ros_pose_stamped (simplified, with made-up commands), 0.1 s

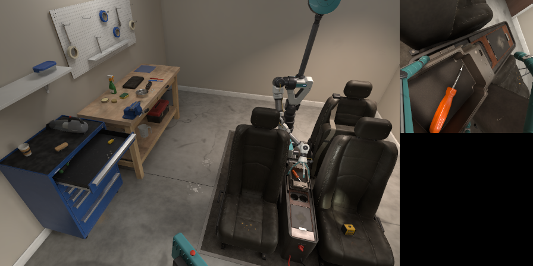R 613 72 45, 64 -7 -77, 27 -91 31, 175, tips 0 -105 193, 108 62 182, -99 61 188. Base. Camera 2257 -698 1748, -79 -11 -60, -13 99 0
pose: {position: {x: 0.6128, y: 0.0722, z: 0.0449}, orientation: {x: 0.922, y: 0.185, z: 0.325, w: 0.104}}
gripper: {position: 0.1749}
thumb: {thumb_x: 0.0000, thumb_y: -0.1049, thumb_z: 0.1925}
index: {index_x: 0.1077, index_y: 0.0625, index_z: 0.1821}
middle: {middle_x: -0.0993, middle_y: 0.0612, middle_z: 0.1885}
base: {forward: 0.0000, left: 0.0000, turn_left: 0.000}

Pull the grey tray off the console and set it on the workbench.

pose: {position: {x: 0.6159, y: 0.0687, z: 0.0520}, orientation: {x: 0.921, y: 0.184, z: 0.328, w: 0.104}}
thumb: {thumb_x: 0.0000, thumb_y: -0.0820, thumb_z: 0.1992}
index: {index_x: 0.1077, index_y: 0.0626, index_z: 0.1820}
middle: {middle_x: -0.0799, middle_y: 0.0413, middle_z: 0.1994}
base: {forward: 0.0001, left: -0.0001, turn_left: 0.000}
